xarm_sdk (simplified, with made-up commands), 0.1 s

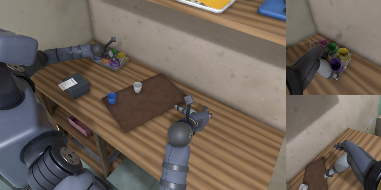R 576 -253 267, 45 76 -47, 81 -57 -14, 96, tips 15 -12 123, 21 106 124, 4 106 125, -13 107 122, -28 104 102. L 650 435 75, 51 -15 -85, -27 -96 0, 40, tips 15 -9 125, 15 -85 126, 6 -43 74, -10 -40 66, -22 -39 59. Base. Camera 92 -531 863, 45 53 -71, 78 -62 3
right.set_servo_cartesian([575.8, -253.3, 266.8, -163.6, -60.8, 40.5])
right.set_gripper_position(850)
right.move_thumb(14.9, -12.0, 123.1)
right.move_index(21.1, 105.6, 124.2)
right.move_middle(3.9, 106.3, 125.3)
right.move_ring(-12.6, 106.7, 121.6)
right.move_little(-28.2, 104.4, 102.2)
left.set_servo_cartesian([649.7, 434.8, 74.9, -180.0, -32.1, -15.9])
left.set_gripper_position(355)
left.move_thumb(14.9, -8.9, 124.8)
left.move_index(15.0, -84.6, 125.8)
left.move_middle(6.2, -43.5, 74.2)
left.move_ring(-9.8, -40.2, 65.8)
left.move_little(-21.7, -39.0, 59.3)
base.move(0.0, 0.0, 0.0)

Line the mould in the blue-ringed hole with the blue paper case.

right.set_servo_cartesian([575.4, -253.6, 267.0, -163.6, -60.8, 40.5])
left.set_servo_cartesian([629.9, 400.0, 90.7, -180.0, -31.6, -23.4])
left.move_thumb(14.9, -8.7, 124.8)
left.move_index(15.1, -85.0, 125.8)
left.move_middle(6.2, -43.5, 73.7)
left.move_little(-21.5, -39.0, 58.9)
